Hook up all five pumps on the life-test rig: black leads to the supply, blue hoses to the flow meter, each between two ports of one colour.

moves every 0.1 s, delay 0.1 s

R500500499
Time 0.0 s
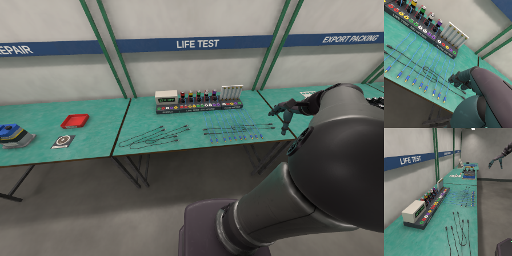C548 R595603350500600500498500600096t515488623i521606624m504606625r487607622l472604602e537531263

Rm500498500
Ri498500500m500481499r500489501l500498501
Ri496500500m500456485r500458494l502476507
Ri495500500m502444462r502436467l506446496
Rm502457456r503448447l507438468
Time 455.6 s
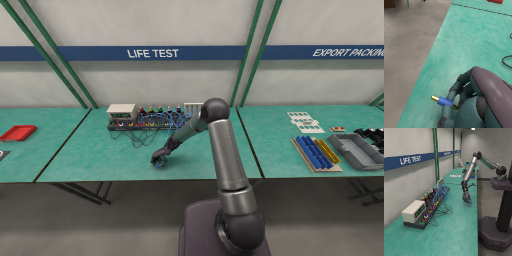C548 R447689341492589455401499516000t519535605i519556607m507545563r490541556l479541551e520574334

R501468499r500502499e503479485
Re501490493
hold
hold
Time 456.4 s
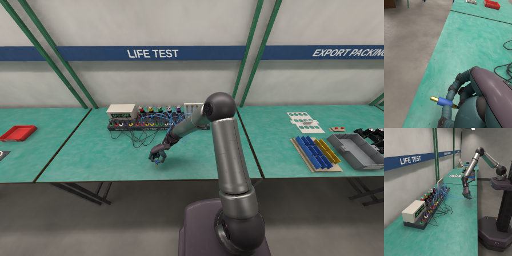C548 R448678342493591459401500515001t519535606i520557607m507545562r490543555l478542550e521564327

R532478524522496498500
R537481527522496498500e524478481
R540484529522495499500i501490495
R544486531523495499500i500491495
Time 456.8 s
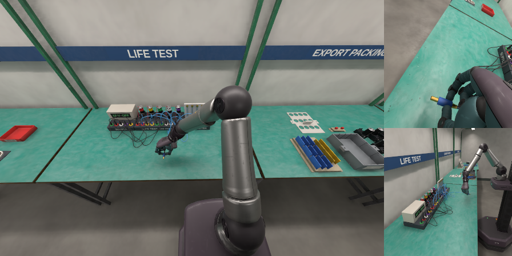C548 R460671352497599484400499510001t519535606i520557607m507545562r490543555l478542550e527554320

R547488533523495499500
R549490535522496499500i501491495
R550493536522496500500
R551495538521496501500e545504499
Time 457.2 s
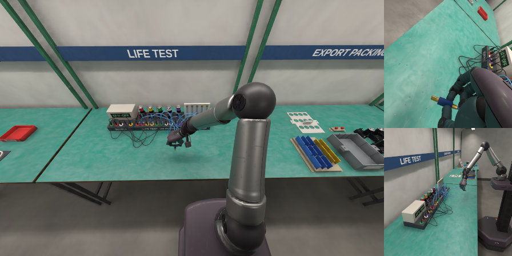C548 R476667365499599511400498504001t518535606i519556607m507545562r490543555l478542550e537550315

R551497538521496501500e551509502
R551498539521496501500
R550500540521496501500
R549501541521496501500
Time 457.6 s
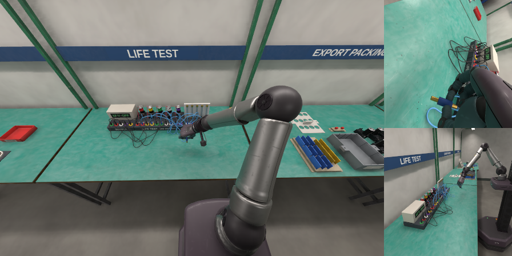C548 R493666379497593536400497498001t518535606i520557607m507545562r490543555l478542550e554552314

R547503542521496502500
R546504544522495502500t501507497e563542504
R545506545522495503500e563550503
R543507547523496503500t501509495i501489493e558555503
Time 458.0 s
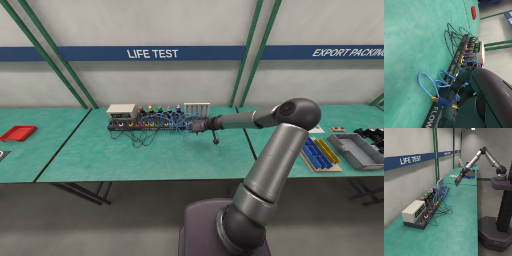C548 R509667395493581558400497492001t518535606i520556607m507545562r490543555l478542550e573562316

R539508547523496504500t501512494i501487492e546555504
R534509547523496504500t501509495i501489494e538558506
R529511548522496504500t502512494i501488493e531561507
R523512547522496504500t501507496i499491495e523564510
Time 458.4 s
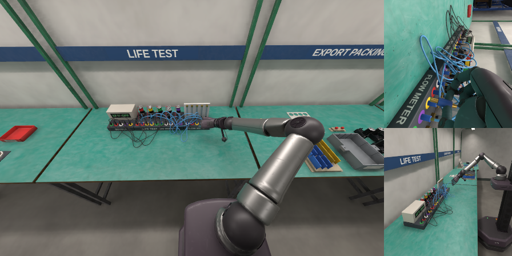C548 R522669413486563577401495486001t518535606i521556607m507545562r490543555l478542550e590581317

R518512546521496504500t502507496i500492495e510558515
R512511539515497503500t502510495i502490494e499543516
R506509531t502509495
R501505518504499501500t501507496i501492495
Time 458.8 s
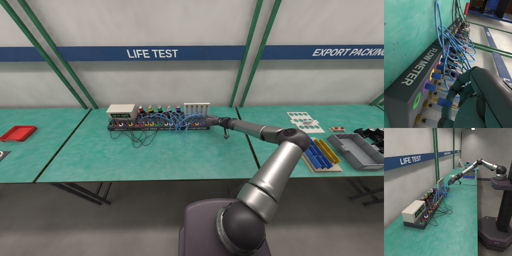C548 R528673429480544588402495480001t518534606i519556607m507545562r490543555l478542550e595600321

hold
hold
R500499499500501500500
hold
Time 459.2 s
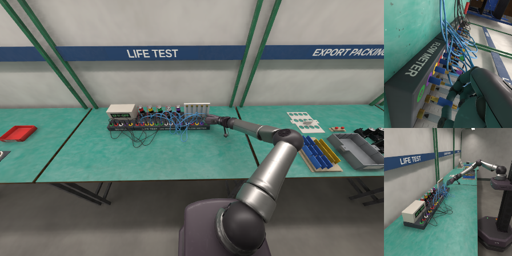C548 R529673432479542588402495480001t519534606i519556607m507545562r490543555l478542550e593604324

hold
R500503498502500500500
R499507497504500501500
R500508496505500501500
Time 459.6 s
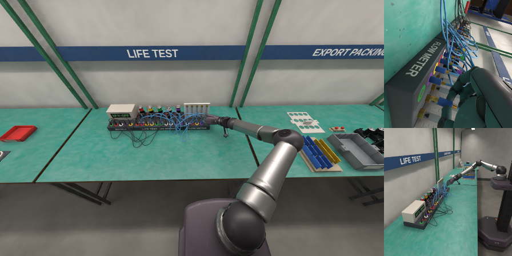C548 R529674432480541589402495480001t519534606i519556607m507545562r490543555l478542550e594604324

R500506497504500501500
R500503497
hold
hold
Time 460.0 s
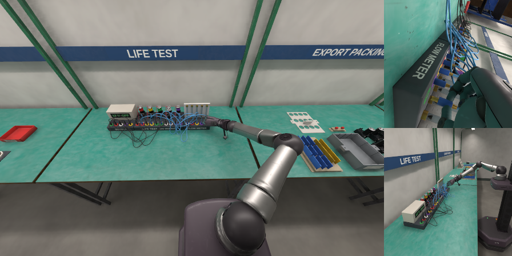C548 R529676431480537591402495480001t519534606i519556607m507545562r490543555l478542550e596609322

hold
hold
hold
R499500499
R498500499
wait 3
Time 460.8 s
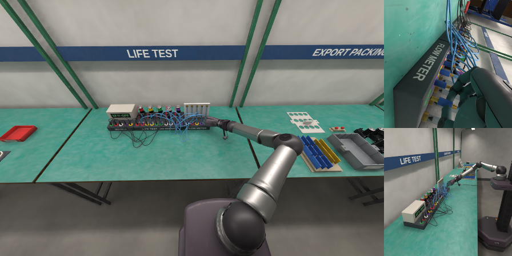C548 R528677431480537591402495480001t519534606i519556607m507545562r490543555l478542550e596610322

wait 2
R501500499
R502501499
R502502499
R501502499
R500502499
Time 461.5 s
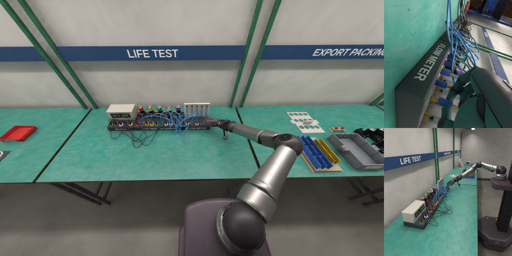C548 R529677431480537591402495480001t519534606i519556607m507545562r490543555l478542550e596610322

R500503499
R500503499
R499503499
R499504499t501508496i502490495
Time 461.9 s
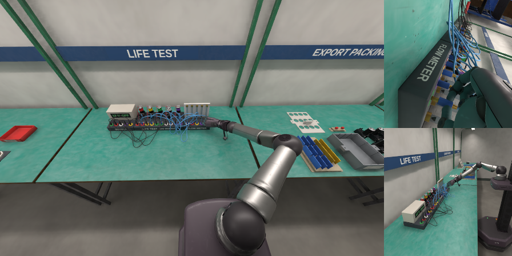C548 R529678431480537591402495480001t518535606i519556607m507545562r490543555l478542550e596611323

Rt501510494i502489493
R500504499t502512494i503487492
Rt503514492i502485490
Rt504516491i500483489
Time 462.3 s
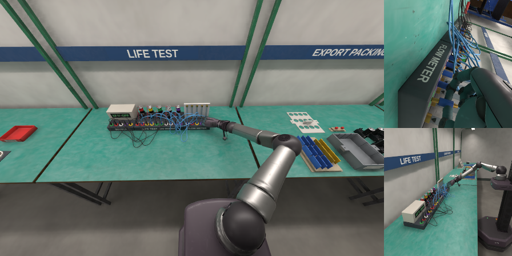C548 R528678431479537591402495480001t517535605i522556607m507545562r490543555l478542550e596611323

Rt505518490i503482488
Rt506518490
hold
R499499499t506518489
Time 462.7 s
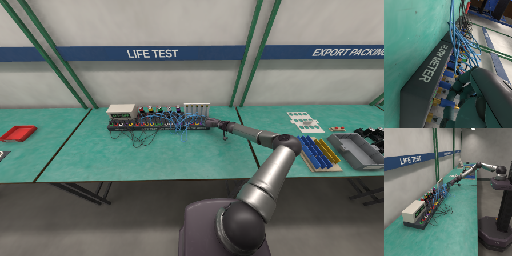C548 R529679431480537590402495480000t516535605i519556607m507545562r490543555l478542550e596611323

R499495498
R499490498
R500487498t504516491i503484489
R500489499t503512494i502487492
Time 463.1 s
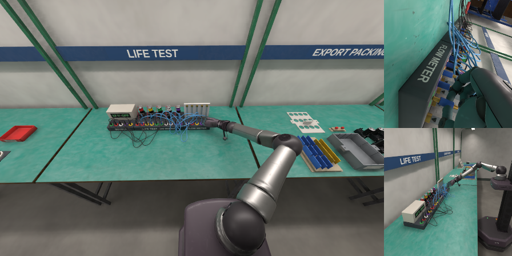C548 R528678431480538590402495480000t518535605i519556607m507545562r490543555l478542550e596610322

Rt502507497i501491495m500501499r500501499l500501499
Ri501492495
Rl500500501
Rm500499501r500500501l500499501
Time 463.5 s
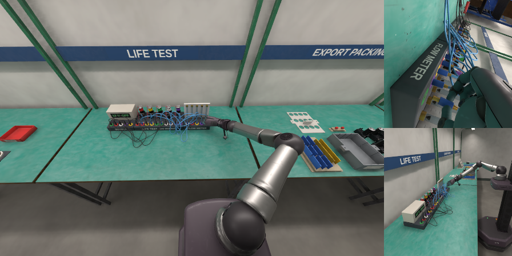C548 R528675431480537590402495480002t519534606i519556607m506546561r490544555l478543550e596608322

R500499499501500500500
R500501499503500500500
R501504499504500499500
R501507499505500499500
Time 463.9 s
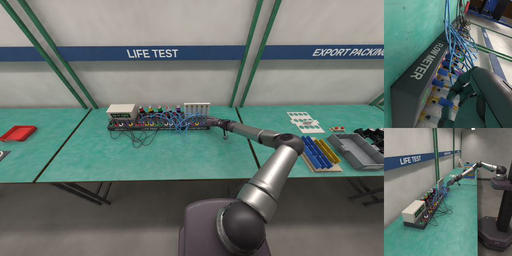C548 R528675431480536591402496480001t519534606i519556607m507545562r490544556l478542551e596609322

R501507500504500498500
R500506500503500499500
R500504499
R499503499
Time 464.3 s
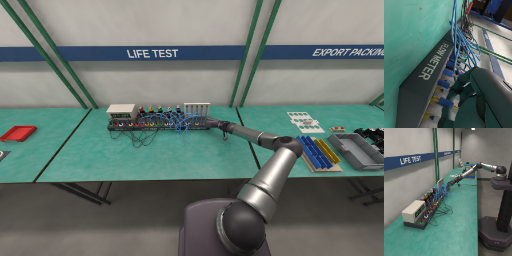C548 R529678431480532593402498480001t519534606i519556607m507545562r490544556l478542551e597613321

R500503499
R500504499
R500504499t502510495i502490494
Rt503512494i503488493
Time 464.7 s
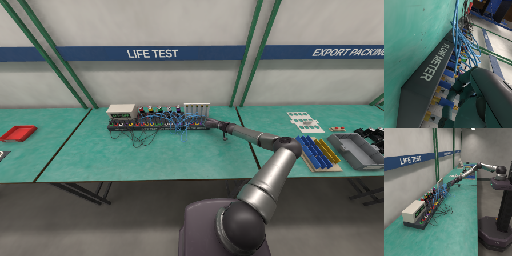C548 R529678431480531593402498480001t518535606i519556607m507545562r490544556l478542551e597614322

R500504499t503514492i503486491
Rt504515491i504484490
Rt504517490i504483488
Rt504518490i504482488
R500503498
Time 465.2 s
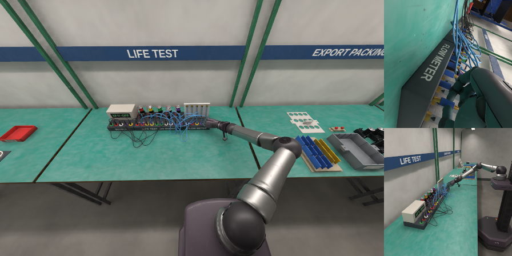C548 R529679431480532593402498480000t518535605i519556607m507545562r490544556l478542551e597614322

R499499498
R499495498e502499498
R499490499e502497498
R499486499
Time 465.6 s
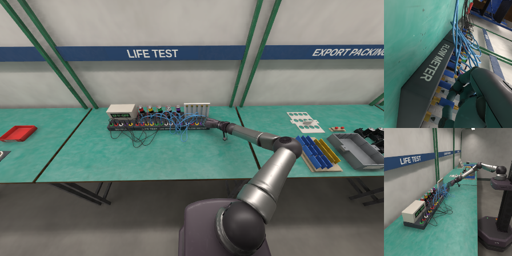C548 R528678431480532593402498480000t518535605i519556607m507545562r490544556l478542551e597614322

R500488499t503514492i503486490
Rt502510495i502489493m500501499r499500499l500501499
Rt502507497i502492495
Rl501500500
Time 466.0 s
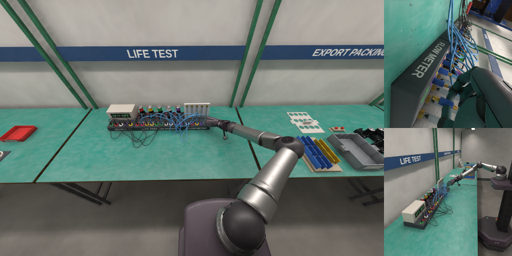C548 R528675431480532593402498480001t519535605i520556607m507545562r490544556l478542551e598612321

Ri499491494
hold
hold
hold
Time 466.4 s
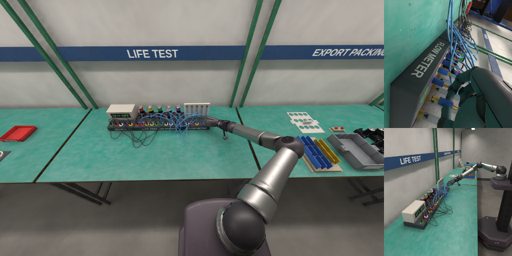C548 R528675431480532593402498480002t519534606i520556607m506546561r489544555l478542550e598612321

hold
Ri501492495m500499501r500500501
hold
R500500499
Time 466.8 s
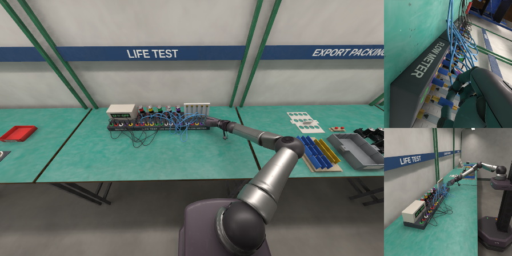C548 R528675431480532593402498480002t519534606i520556607m507545562r489544556l478542550e598612321

R500503500
R500506501
R499507501
R500506500
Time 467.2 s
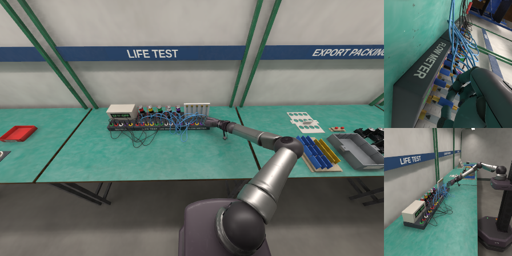C548 R528676431480532593402498480001t519534606i519556607m507545562r489544556l478542551e598613321

R500505499
R500505499
R500504499
R500503499
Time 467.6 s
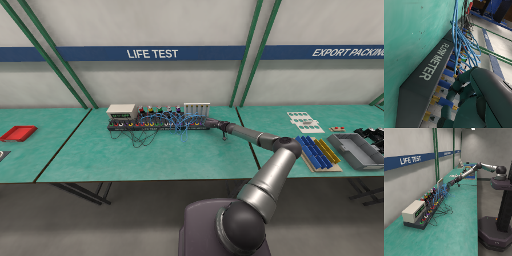C548 R528679431480532593402498480001t519534606i519556607m507545562r489544556l478542551e597614322

R500503499
R500503498t501509495i501490494
R500503498t502511494i502488493
Rt503513493i503487492
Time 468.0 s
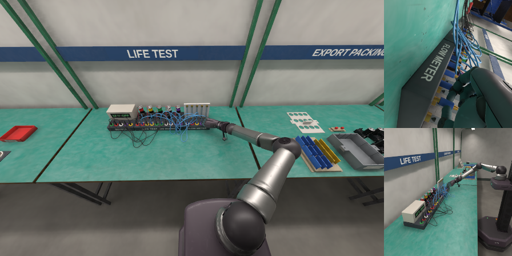C548 R528679431480532593402498480001t518534606i519556607m507545562r489544556l478542551e597615322

Rt503515491i503485490
Rt503517490i504483488
Rt503518489
R500502499t504522486i505479484
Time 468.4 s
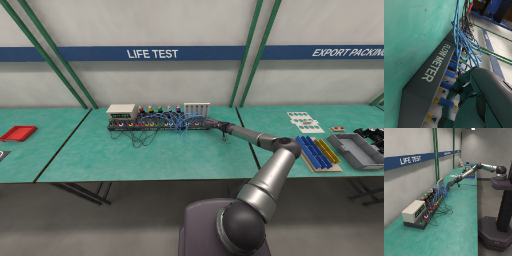C548 R528679431480532593402498480001t519535605i519556607m507545562r489544556l478542551e597615322

R501505498t504524484i506477482
R502509498t504526483i506476481
R503512498i506475481
R504513499i506475480
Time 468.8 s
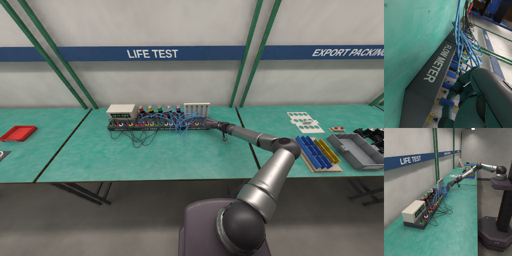C548 R528681431480531593402498479000t518536605i519556607m507545562r489544556l478542551e597616322

R504513501
R505513502
R508514500t504525482
R510513497
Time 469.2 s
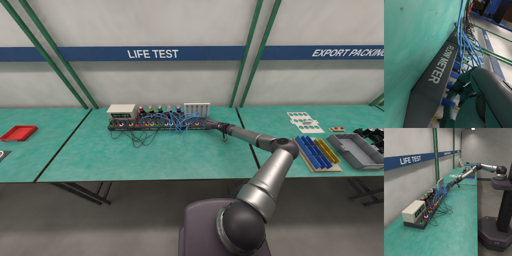C548 R529682432479531593402498479000t516537605i518557608m507545562r489544556l478542551e597617323

R508511495
R504511494
R500510497
R499511500
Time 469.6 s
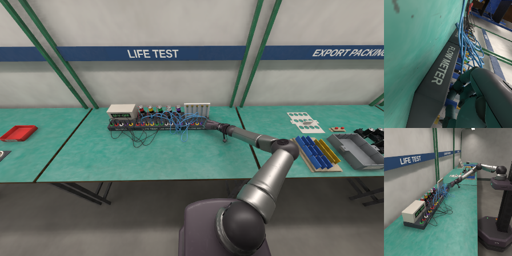C548 R530683431480531593402497479000t513538605i518559609m507545562r489544556l478542551e597618322

R503511503
R506511504
R510510502
R510508499e504505496
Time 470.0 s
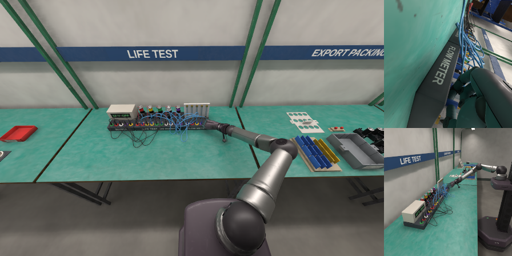C548 R529684432479531593402497479000t512539604i518559608m507545562r489544556l478542551e597618324

R503503496e505502496
R497499495t506515490i504480488e505500495
R497498495t501504498i501494498
R498498496t500499499i500501500
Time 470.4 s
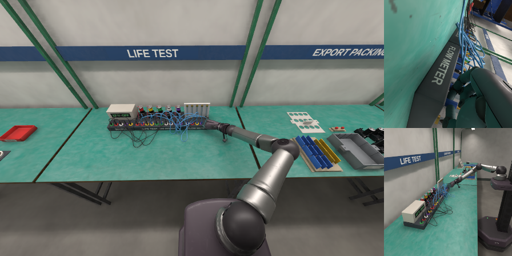C548 R529683431480532593402498480000t513538605i518559608m507545562r489544556l478542551e597618322

Rt499498499i499504500
Rt500494499i499507499m500500501r500499501l500500501
R499498498t502491502i499508499m500499506r500498503l500498504
Rt504492502i500504499r501496505l501497504
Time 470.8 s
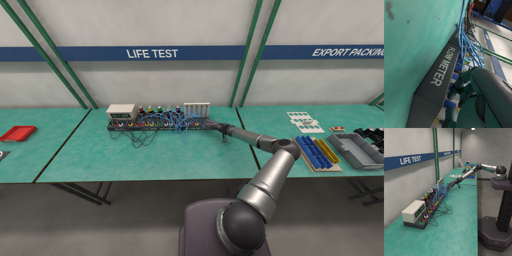C548 R529683430480532593402498480006t513533604i518564608m507545563r490543557l478542551e598618321

Rt504497502m500500506r500499505l501499504
Rt503500500i500499500m500500506r500499503l501500502
R499498500i500499500m500500505r500500502l500500502
R498496500m500500504r500500502l500500502
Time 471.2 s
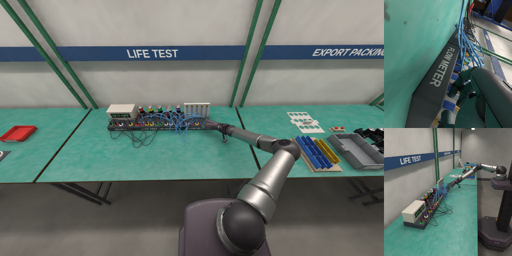C548 R529683430480532593402498480012t517528606i517566608m507544571r490541562l478540556e598618321

R498490500r500500502
R498486499r500500502l501500502
R499486499r500500502
R499490499r500500502
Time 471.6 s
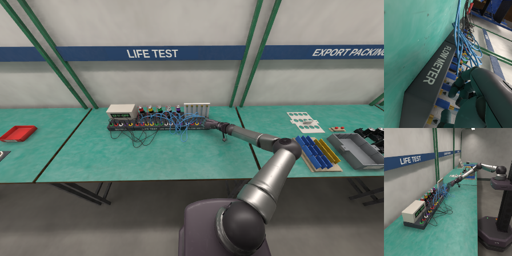C548 R528680430480532593402498480011t517529606i517566608m507544574r490541564l479539558e598616321

Rl500500501
hold
hold
R500495491
R500491481
